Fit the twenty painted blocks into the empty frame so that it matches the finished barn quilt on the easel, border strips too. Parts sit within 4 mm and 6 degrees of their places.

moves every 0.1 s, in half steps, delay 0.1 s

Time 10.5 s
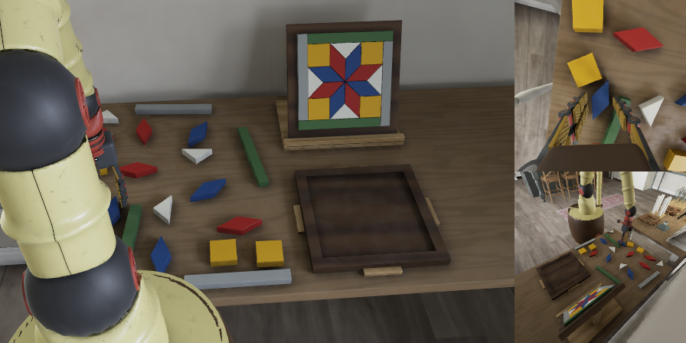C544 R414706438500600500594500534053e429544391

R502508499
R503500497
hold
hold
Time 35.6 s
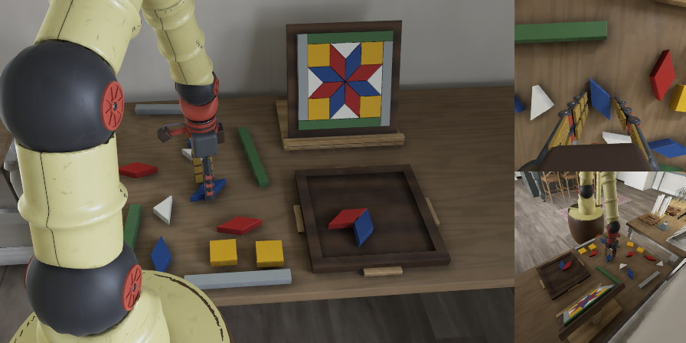C544 R468709456500600500527500404053e459551401

hold
hold
hold
hold
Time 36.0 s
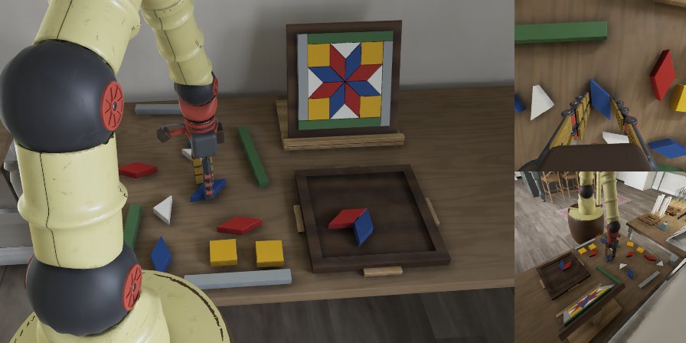C544 R468709456500600500527500404042e459550401

hold
hold
R500498497500500500493
R500494497
R500482497
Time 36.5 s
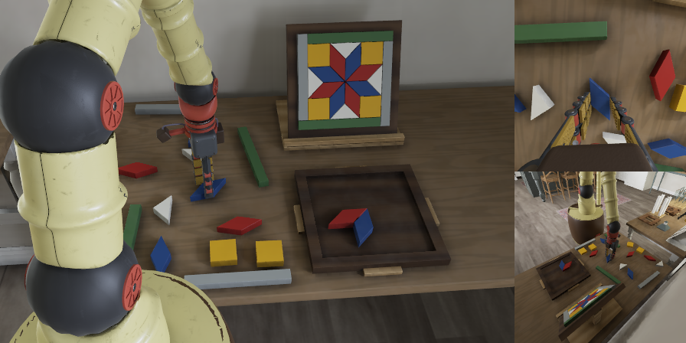C544 R468709456500600500527500404038e459550401

R502464499
R503450497
R510444497500504500500
R529452492498512501500
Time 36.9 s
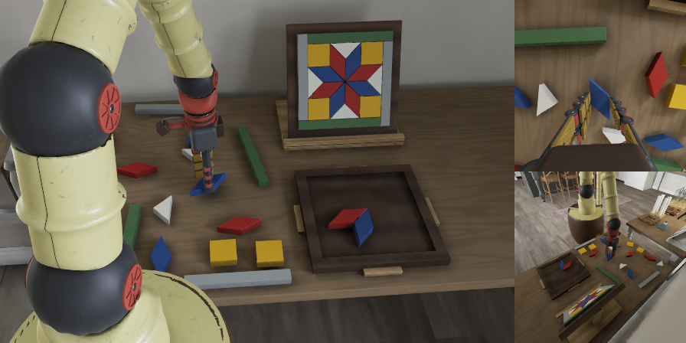C544 R468703456500600500527500404038e458546397

R552466489498520501500
R578482486500528500500
R596492485500532500500
R600496481500534500500
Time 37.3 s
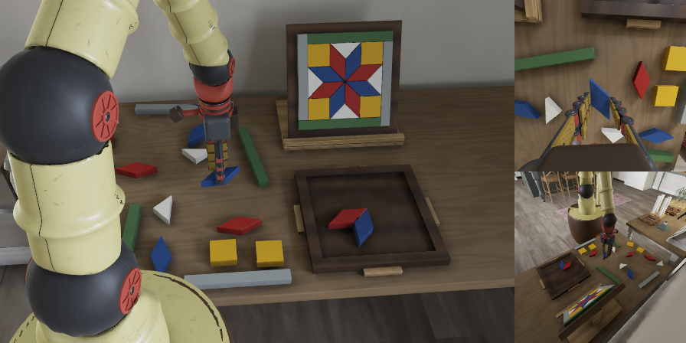C544 R476696455500600500516500401038e463543392

R602498480500536497500
R602498480500536497500
R602496480499534498500
R600496481499534498500
